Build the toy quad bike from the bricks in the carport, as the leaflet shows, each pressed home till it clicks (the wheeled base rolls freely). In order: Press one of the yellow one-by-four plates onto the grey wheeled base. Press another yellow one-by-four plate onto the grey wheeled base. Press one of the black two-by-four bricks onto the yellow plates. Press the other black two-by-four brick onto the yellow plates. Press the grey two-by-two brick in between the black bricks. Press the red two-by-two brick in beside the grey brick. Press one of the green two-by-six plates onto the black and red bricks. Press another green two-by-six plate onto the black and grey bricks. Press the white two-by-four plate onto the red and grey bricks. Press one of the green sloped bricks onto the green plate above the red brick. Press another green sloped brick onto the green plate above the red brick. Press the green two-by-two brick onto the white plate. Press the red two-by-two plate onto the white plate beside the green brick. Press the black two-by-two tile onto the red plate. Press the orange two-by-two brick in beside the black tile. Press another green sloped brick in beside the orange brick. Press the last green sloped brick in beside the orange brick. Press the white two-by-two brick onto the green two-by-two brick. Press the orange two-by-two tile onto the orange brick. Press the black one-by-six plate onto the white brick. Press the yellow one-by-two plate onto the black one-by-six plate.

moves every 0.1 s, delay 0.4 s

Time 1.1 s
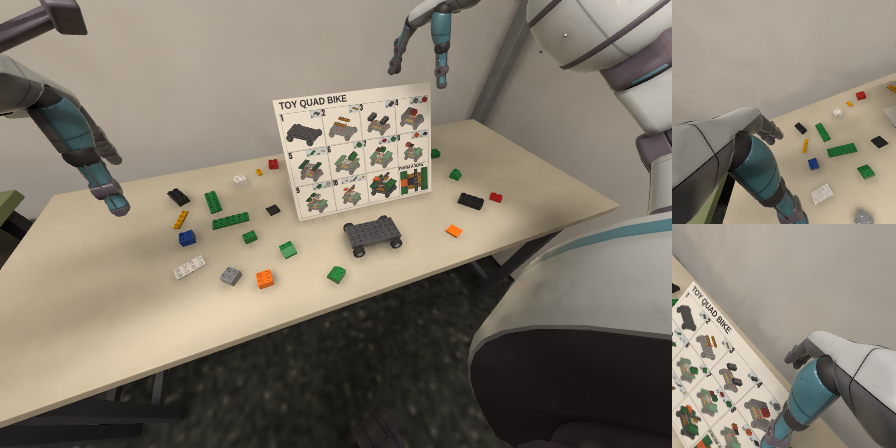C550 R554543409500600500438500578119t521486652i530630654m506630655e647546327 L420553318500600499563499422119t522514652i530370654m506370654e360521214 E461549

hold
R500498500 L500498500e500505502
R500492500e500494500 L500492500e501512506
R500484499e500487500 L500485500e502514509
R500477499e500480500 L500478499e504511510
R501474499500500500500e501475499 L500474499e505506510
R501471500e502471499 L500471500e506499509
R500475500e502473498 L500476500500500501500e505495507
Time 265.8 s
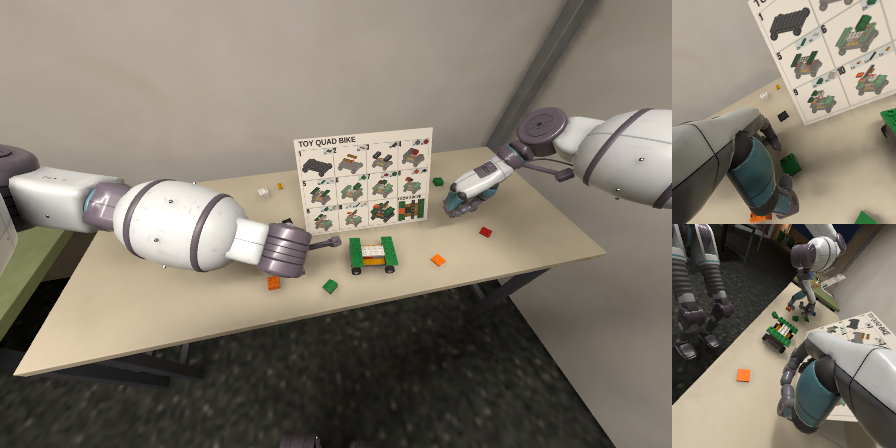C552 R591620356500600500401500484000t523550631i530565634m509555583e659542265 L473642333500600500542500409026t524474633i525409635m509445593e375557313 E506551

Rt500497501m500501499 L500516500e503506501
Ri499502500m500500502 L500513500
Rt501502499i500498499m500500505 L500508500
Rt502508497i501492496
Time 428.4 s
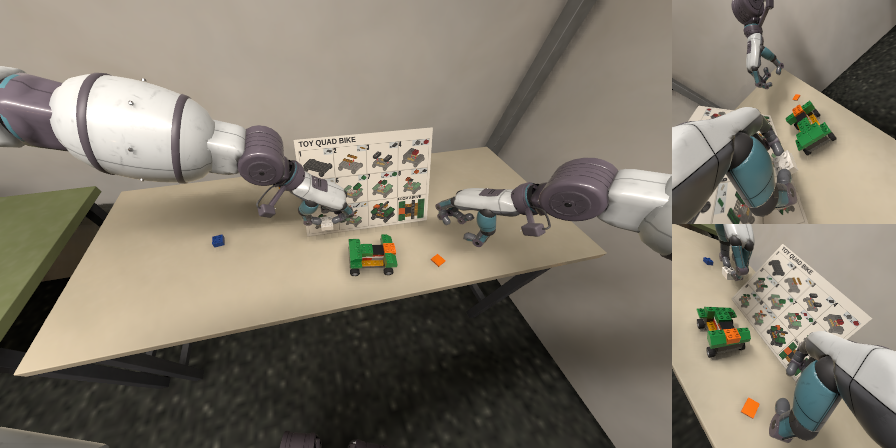C552 R585620340500600500442500581026t524526633i525590635m509554593e670533236 L501619345498599514401499488013t524466633i526420635m509445579e374521312 E506551

L518525492
L506522498
L499513501
hold
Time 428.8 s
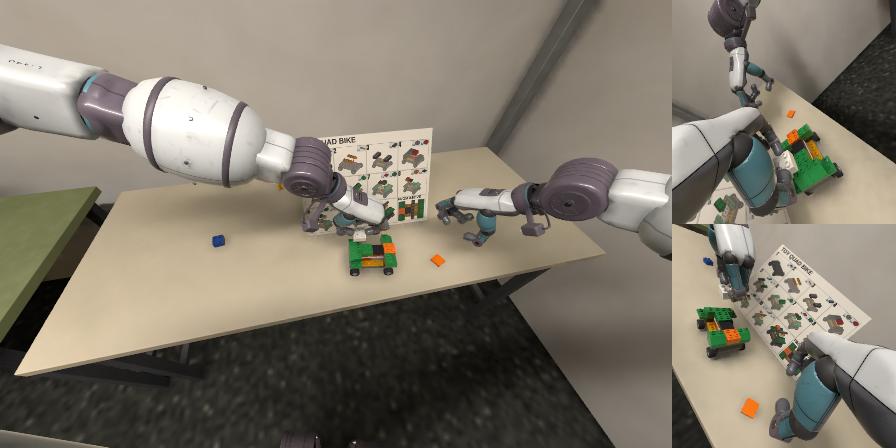C552 R585620341500600500442500581026t524526633i525590635m509554593e670534236 L521621338498599517400498495013t524466633i526420635m509445579e391524324 E506551

L499500500
hold
hold
L500501500499500500500
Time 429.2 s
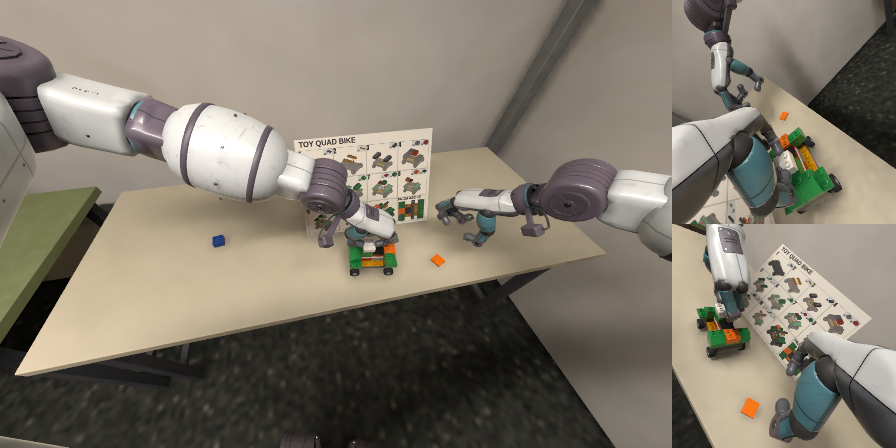C552 R585620341500600500442500581026t524526633i525590635m509554593e671534236 L526630336498599517400498498013t524466633i526420635m509445579e397531328 E506551

L499503501499501501500
L500504501499501501500
L500504501
L500503501
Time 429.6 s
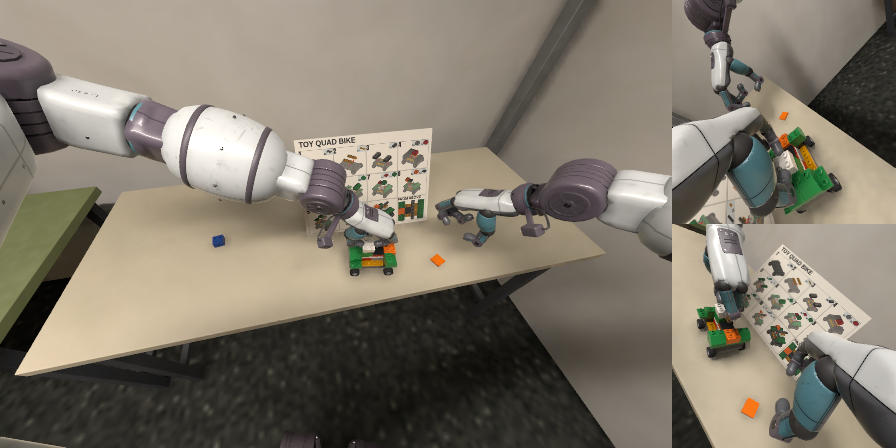C552 R585620341500600500442500581026t524526633i525590635m509554593e671534236 L526630336498598517400498498013t524466633i526420635m509445579e396531328 E506551

hold
L500502502
Le502497501
L500501501
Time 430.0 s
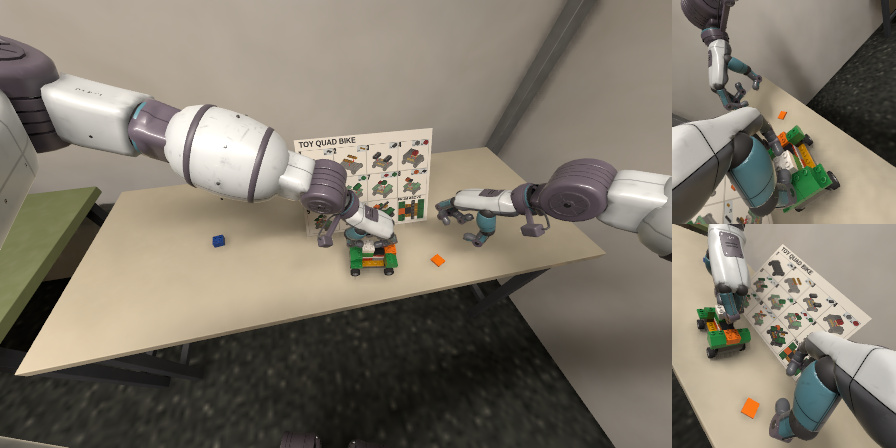C552 R585620341500600500442500581026t524526633i525590635m509554593e671534236 L526631336497599516400498498013t524466633i526420635m509445579e397531328 E506551

L500501499
L500501500
L500501501499500500500
L500502502496500500500
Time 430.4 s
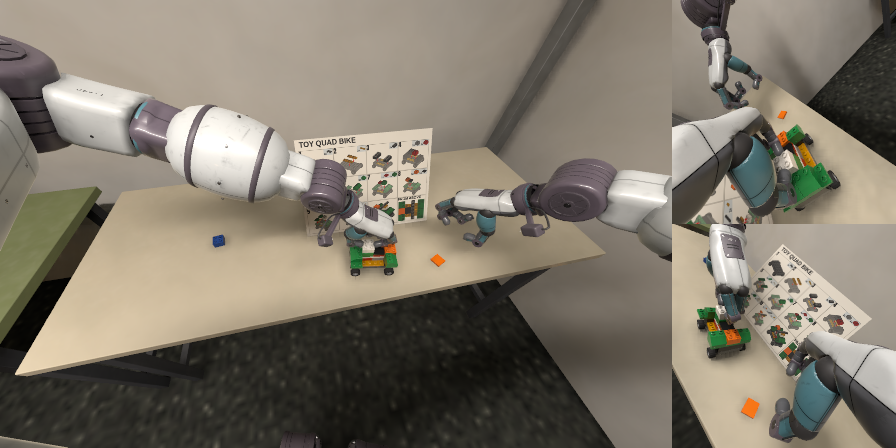C552 R585620341500600500442500581026t524526633i525590635m509554593e671534236 L526632336497599516400498498013t525466633i526420635m509445579e397530328 E506551

L500502503493500500500
L500502503492500500500
L500502503492500500500e506493502
L499502503492500500500
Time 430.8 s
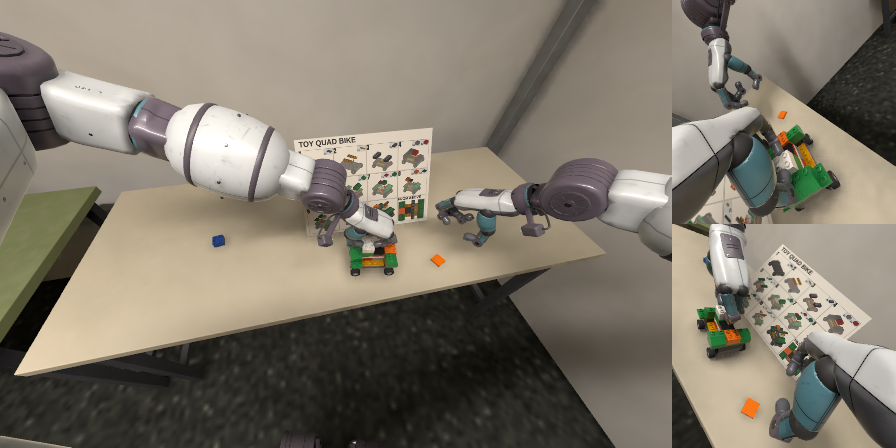C552 R585620341500600500442500581026t524526633i525590635m509554593e671534236 L526631336497599515400498498013t524466633i526420635m509445579e398530328 E506551

L499503502493500500500
Le503502501
L500504500498500500500
L500505499
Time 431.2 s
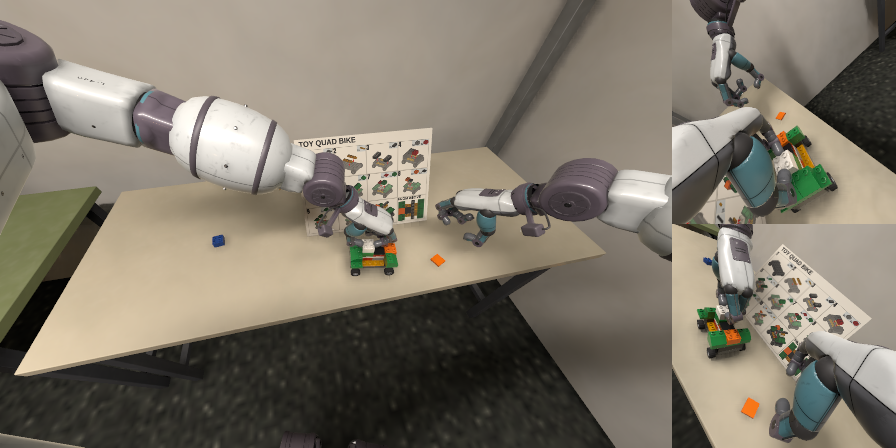C552 R585620341500600500442500581026t524526633i525590635m509554593e671534236 L526632337497600505400497499013t525466633i526420635m509445579e399527329 E506551

L500507500
hold
hold
L499504499
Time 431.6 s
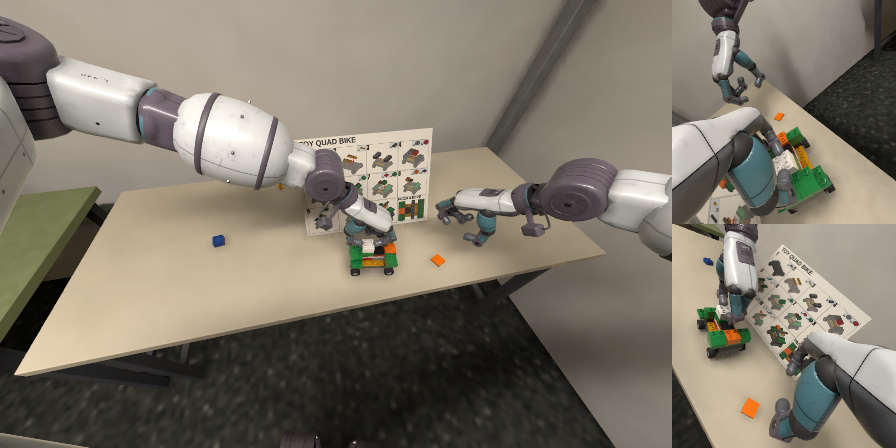C552 R585620341500600500442500581026t524526633i525590635m509554593e671534236 L526632337498600499400497499013t525466633i526420635m509445579e400527329 E506551

L499503499
L499502499
hold
hold
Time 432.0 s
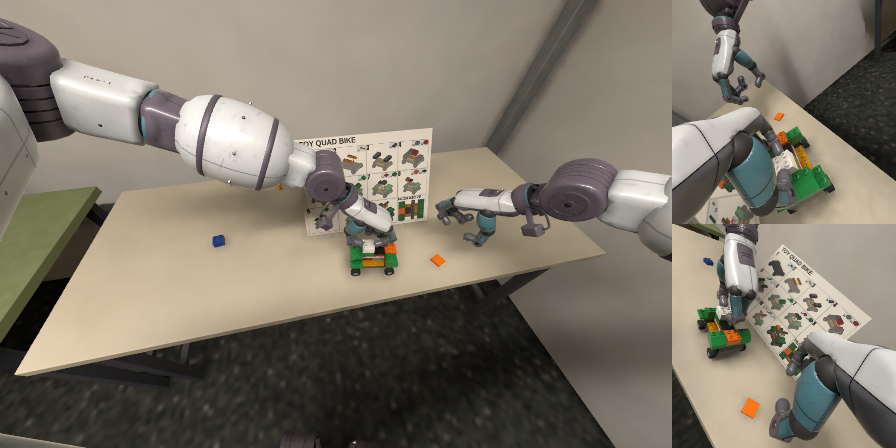C552 R585620341500600500442500581026t524526633i525590635m509554593e671534236 L526632337498600499400498499013t525466633i526420635m509445579e400527329 E506551

hold
L500501500
L500499500
L500497500
